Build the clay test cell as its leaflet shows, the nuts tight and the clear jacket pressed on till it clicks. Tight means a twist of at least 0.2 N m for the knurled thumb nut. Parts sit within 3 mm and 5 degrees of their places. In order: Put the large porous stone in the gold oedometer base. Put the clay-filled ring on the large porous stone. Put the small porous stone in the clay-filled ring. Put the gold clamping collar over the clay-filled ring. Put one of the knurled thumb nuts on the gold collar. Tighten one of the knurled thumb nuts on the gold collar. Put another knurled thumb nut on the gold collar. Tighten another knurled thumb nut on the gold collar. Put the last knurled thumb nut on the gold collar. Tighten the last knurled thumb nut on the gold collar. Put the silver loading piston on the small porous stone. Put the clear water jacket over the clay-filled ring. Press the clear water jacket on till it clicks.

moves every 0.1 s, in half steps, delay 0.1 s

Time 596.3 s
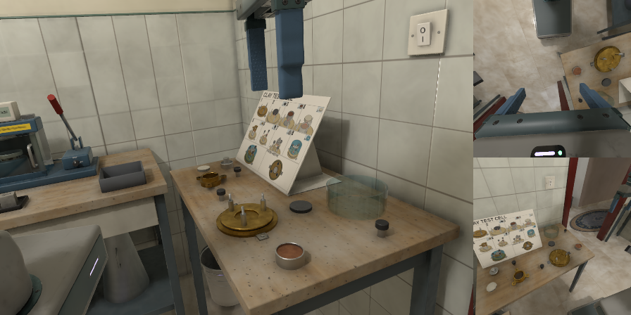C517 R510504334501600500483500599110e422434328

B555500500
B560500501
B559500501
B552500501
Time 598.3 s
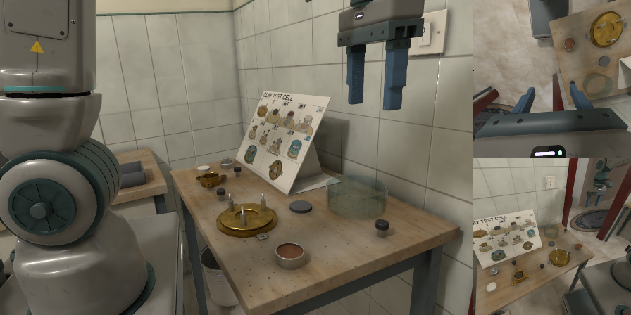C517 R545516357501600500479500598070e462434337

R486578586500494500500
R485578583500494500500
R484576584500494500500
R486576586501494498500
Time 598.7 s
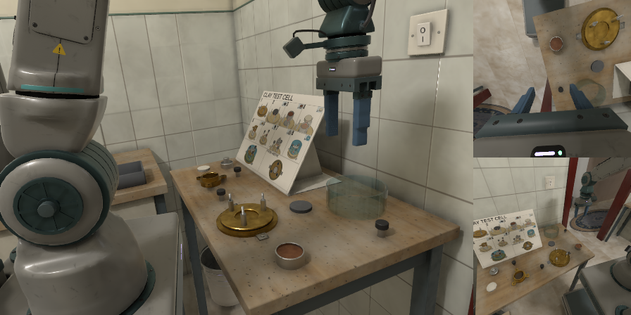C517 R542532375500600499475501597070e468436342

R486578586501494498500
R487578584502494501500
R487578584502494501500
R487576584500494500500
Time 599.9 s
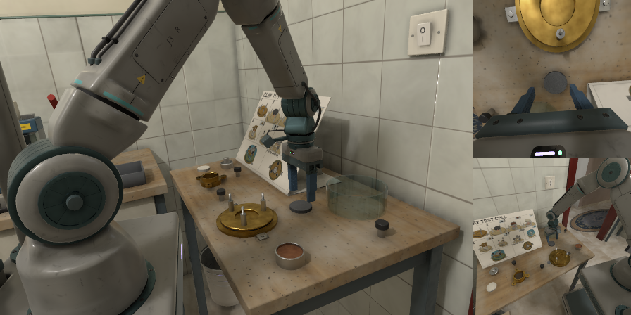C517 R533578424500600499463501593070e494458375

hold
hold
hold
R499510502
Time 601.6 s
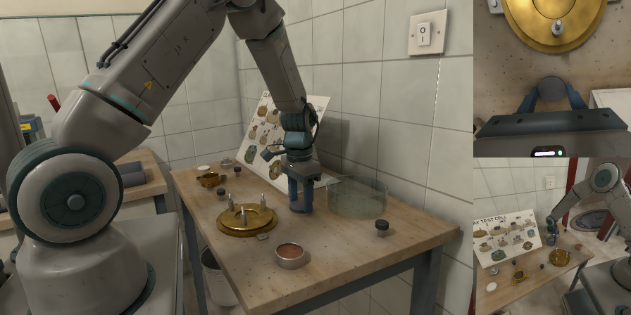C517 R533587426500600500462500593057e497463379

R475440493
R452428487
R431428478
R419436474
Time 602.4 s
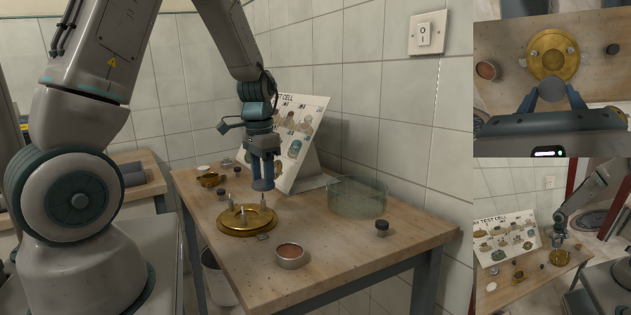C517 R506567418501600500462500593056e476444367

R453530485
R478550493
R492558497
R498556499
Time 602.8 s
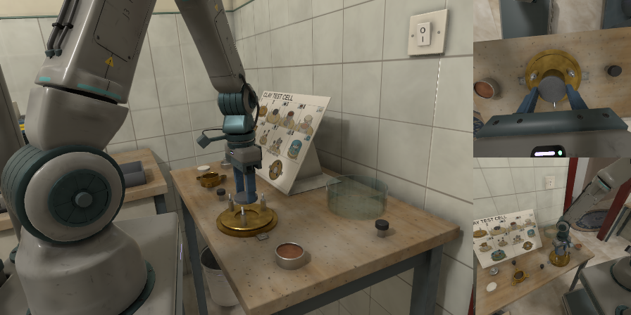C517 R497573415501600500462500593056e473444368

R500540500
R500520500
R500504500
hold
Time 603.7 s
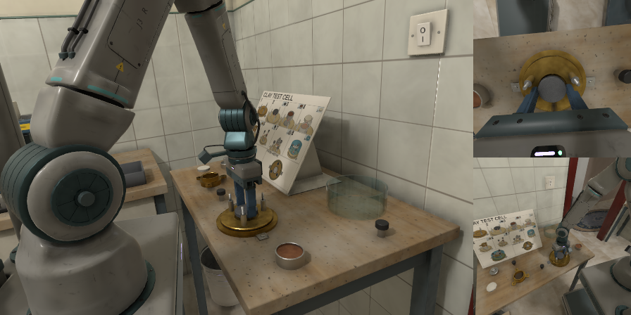C517 R497582415500600500462500593056e477448374

R500508500
R501508498
R501506498
R500504500
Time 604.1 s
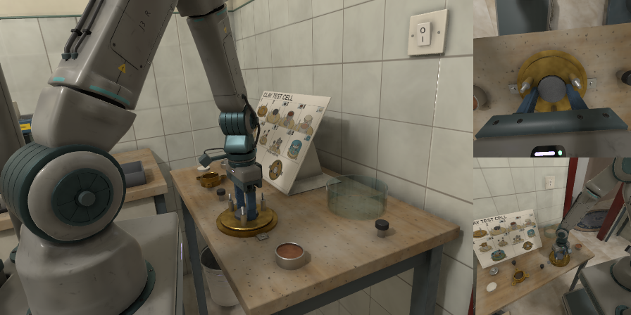C517 R497584415500600500462500593056e478449376

hold
hold
hold
R500500500500500500512
hold
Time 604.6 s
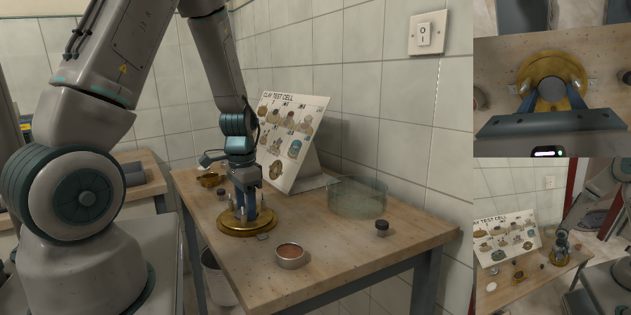C517 R497585416500600500462500593056e478450376

hold
hold
R500484500
R501454498
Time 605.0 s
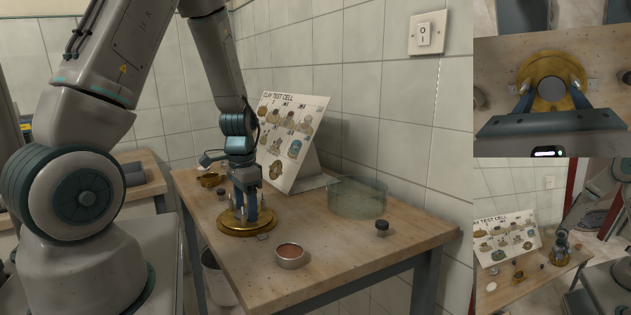C517 R497585416500600500462500593068e478450376

R500434497
R501432496
R509448482
R522470456
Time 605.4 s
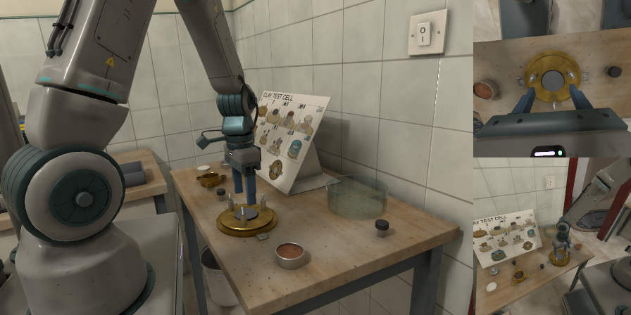C517 R497572415501600500462500593068e473444369

R532488428
R542502408
R547510399
R548514395
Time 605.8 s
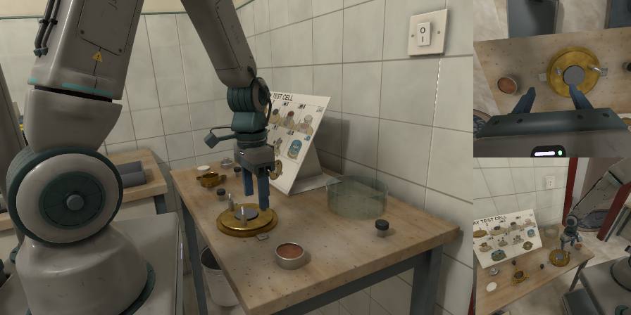C517 R505570399501600500462500593068e472440359

R547518399
R544522402500500500500
R535528421
R524534447
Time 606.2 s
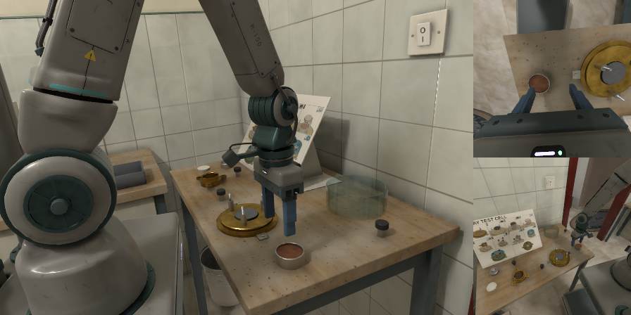C517 R515574378500600500462500593068e477440351

R510530475
R505514491
R501502498500500500500
hold
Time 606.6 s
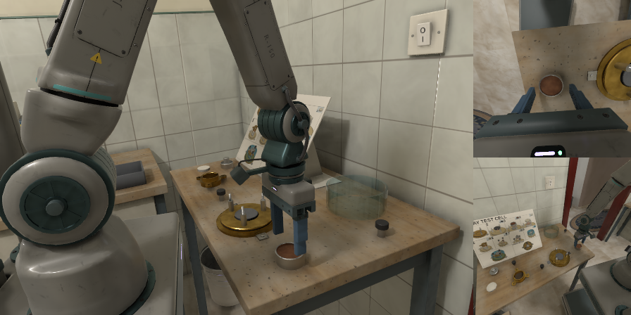C517 R517579373500600500462500593068e483442350

hold
R501516498
R501530496
R500538497
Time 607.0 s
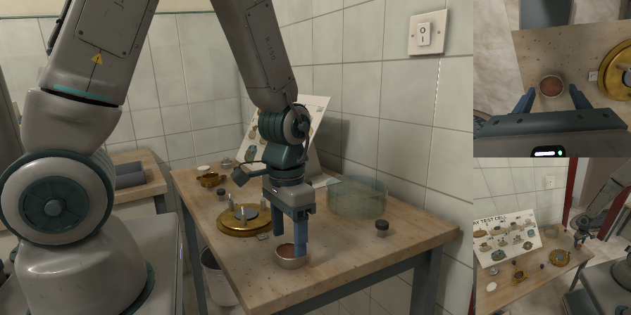C517 R517580373500600500462500593068e484443351

R500534500
R500522500
hold
hold
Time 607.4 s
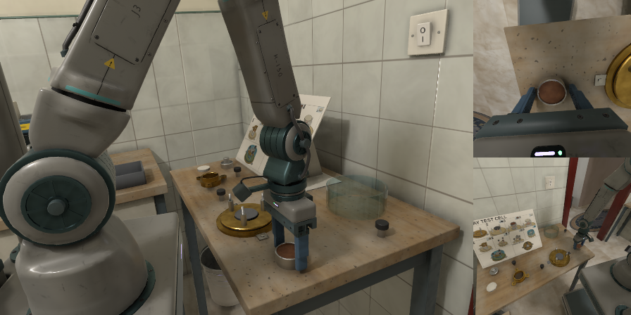C517 R517587373500600500462500593068e490447354

R498498499
R498500499500500500480
R500500500
hold
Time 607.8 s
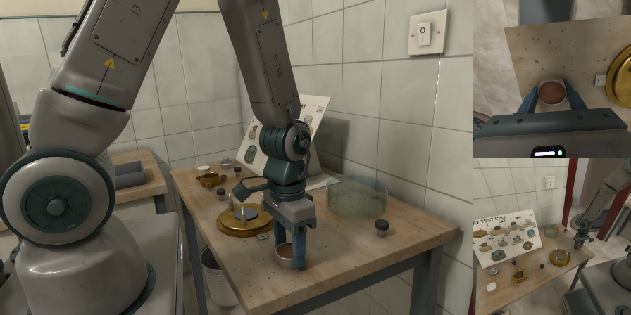C517 R517587373500600500462500593055e489447354

hold
R500496500
R498476506500500500490
R493454518
R479444545
R467444573
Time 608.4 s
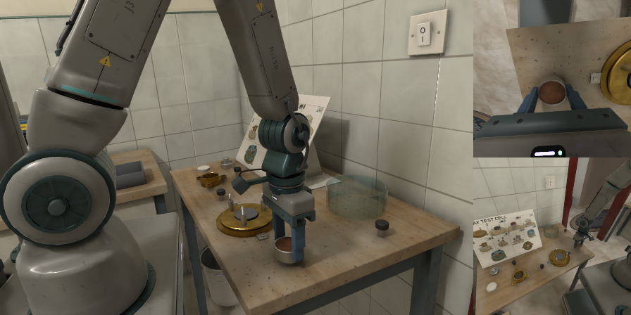C517 R517582374500600500462500593055e485444353

R459448593
R457452599
R456458603
R453468603
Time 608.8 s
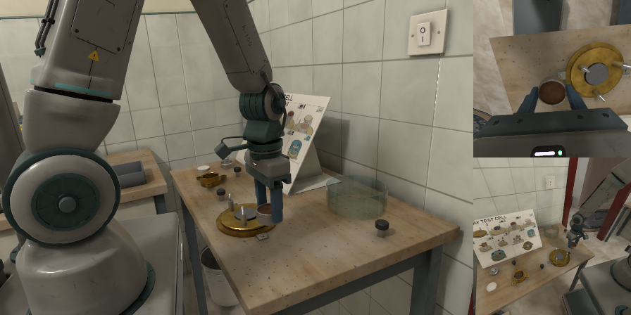C517 R508571392500600500462500593055e474440356

R454484596
R459502580
R473524553
R484542526500500500500
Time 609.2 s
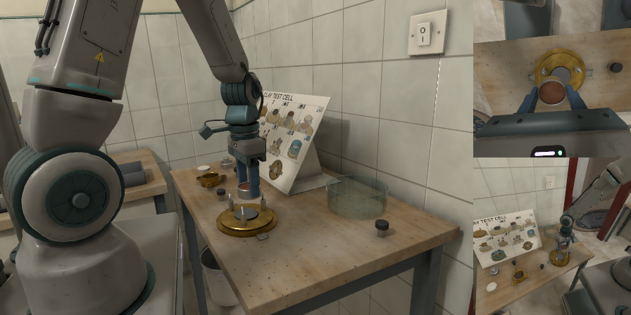C517 R499567412500600500462500593055e470441363

R495552509
R500550500
R501532498
hold
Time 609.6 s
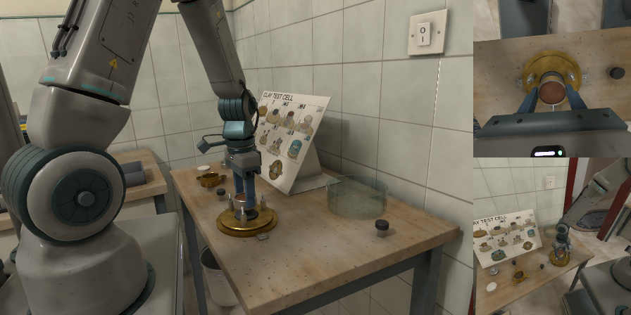C517 R497576416500600500462500593055e475446372

hold
hold
R498502499
R498506499
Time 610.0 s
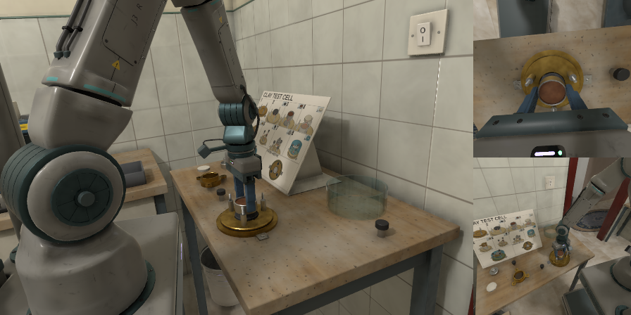C517 R497579416500600500462500593055e475446373

R498508499
R500506500
R500506500
R501506498
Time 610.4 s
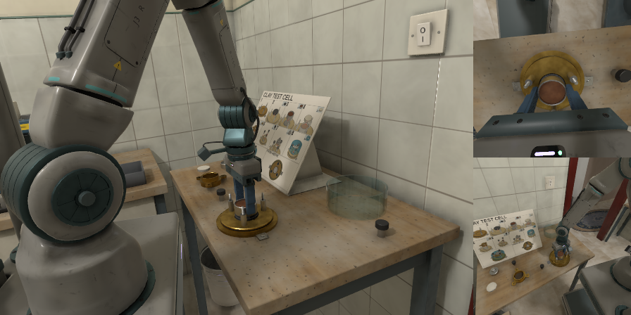C517 R497580415500600500462500593055e476447374

hold
R500502500
hold
R500500500
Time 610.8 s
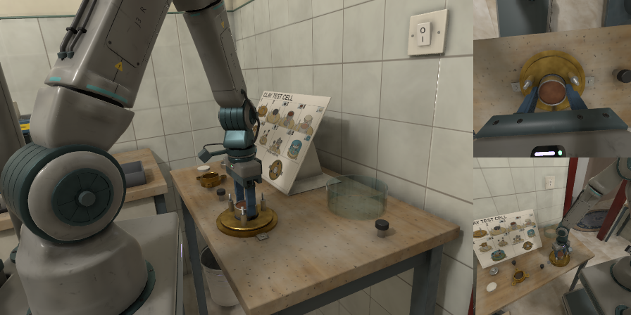C517 R497581415500600500462500593055e476448374

hold
hold
R498500499500500500510
R500500500500500500509
hold
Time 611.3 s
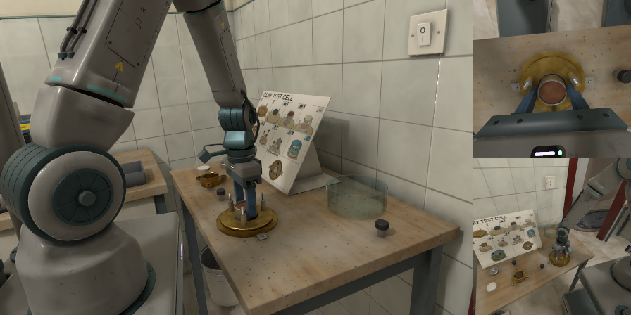C517 R497582415500600500462500593065e476448374

hold
R498484499
R498454499
R498440506
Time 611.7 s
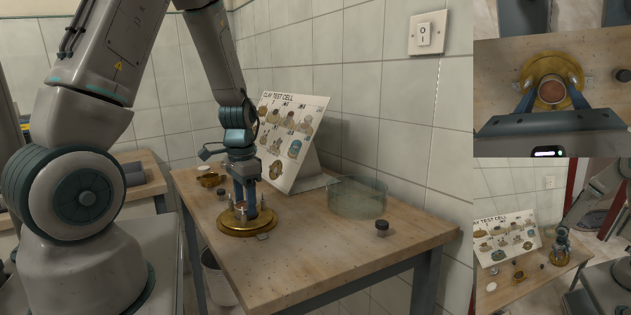C517 R497579415500600500462500593064e476447374

R495448519501496498500
R488470544501488498500
R476486575501478496500
R466500598502470494500e501522547
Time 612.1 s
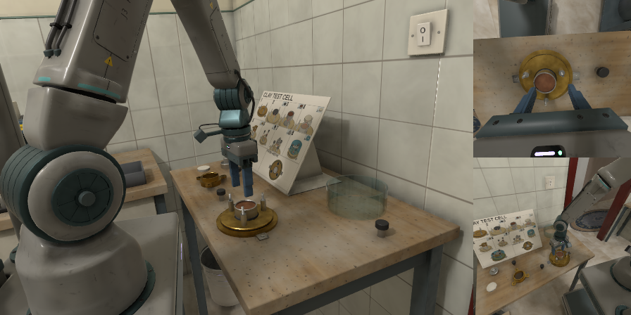C517 R495570421501600501457500590064e471443369

R459506613505468494500
R459510616505466494500
R458510617505466494500
R457510619505466494500
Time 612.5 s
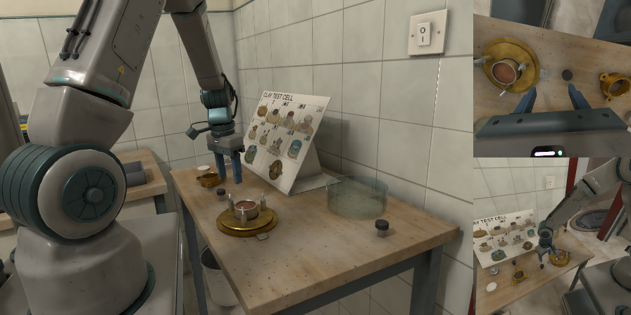C517 R486571445505600504437500578064e471449380

R457510619507466495500
R457512619507464495500
R458512620507464495500
R457510619508466496500
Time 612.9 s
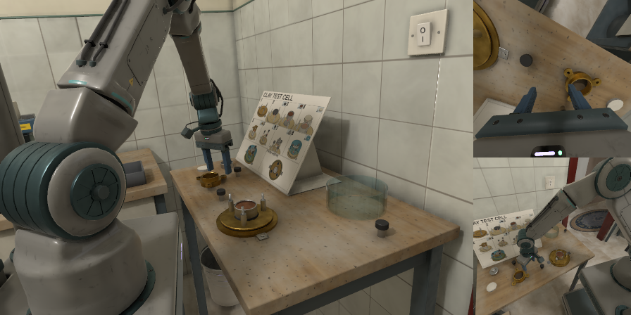C517 R477573470507599509419501559064e469458394

R457510619508466496500
R457510619508466496500
R455512620507466498500
R455514618508466499500
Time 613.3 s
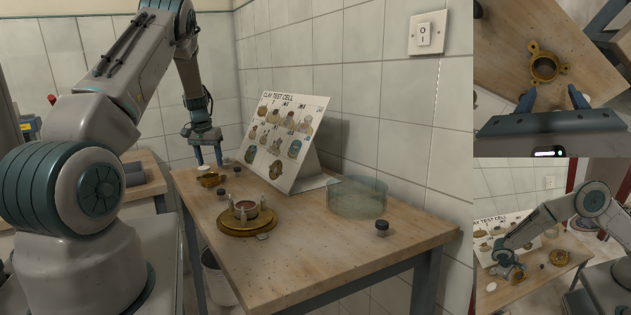C517 R467575495507599515407500538064e466472408

R459516613508466499500
R466520593508472499500
R476528563507482498500
R487524533504490498500
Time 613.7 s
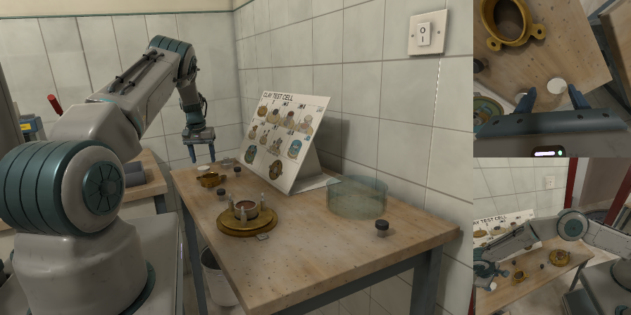C517 R459579516503598521401500517064e462491420

R497512513
hold
hold
hold
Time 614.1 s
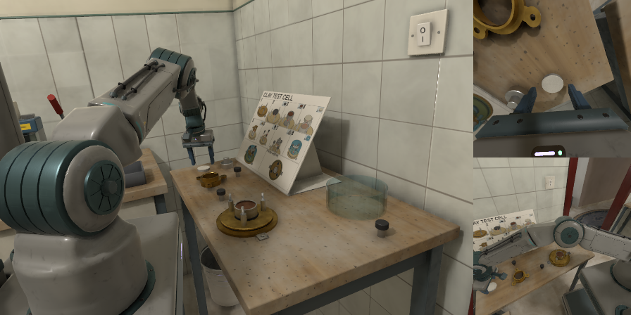C517 R458582519504597522401500514064e461497423

hold
R498510499
R497518500
R497524500
R499522502
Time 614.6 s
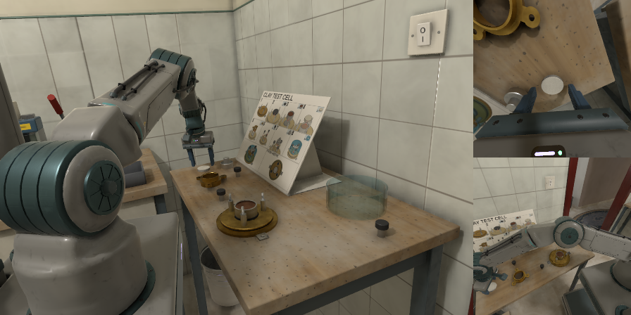C517 R458584519504597522401500514064e461498423

R500514500
hold
hold
hold
hold
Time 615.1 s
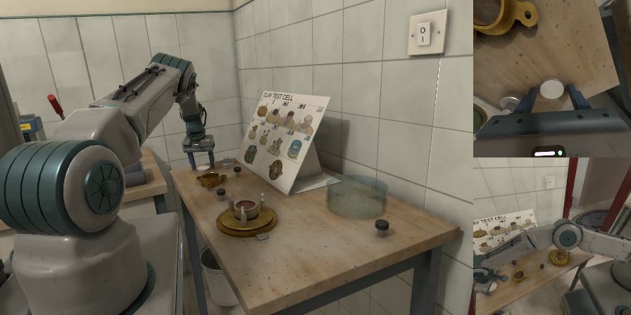C517 R458587519504597522401500514064e460500424

R501500498500500500478
hold
hold
hold
